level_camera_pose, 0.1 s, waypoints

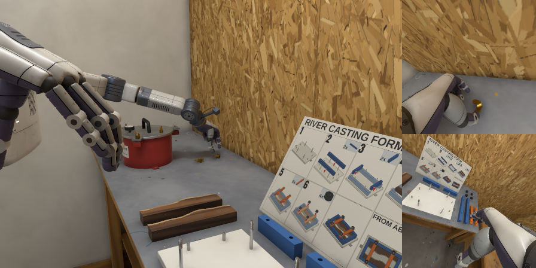R -155 103 325, 0 100 0, 99 0 12, 96, tips 15 -12 123, 21 106 124, 4 106 125, -13 107 122, -28 104 102. L 57 406 1374, 22 97 -8, -45 3 -89, 32, tips 15 -14 124, 15 -79 125, 6 -43 74, -10 -40 66, -21 -39 59. Camera 450, 0 24 97, 100 2 0
R461526331500600500599500512096t500500500i500500500m500500500r500500500l500500500 L514602593522597492455503411032t500500500i500500500m500500500r500500500l500500500

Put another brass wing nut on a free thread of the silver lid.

L513601593525596486461497408016t500489500i500512500l501500500
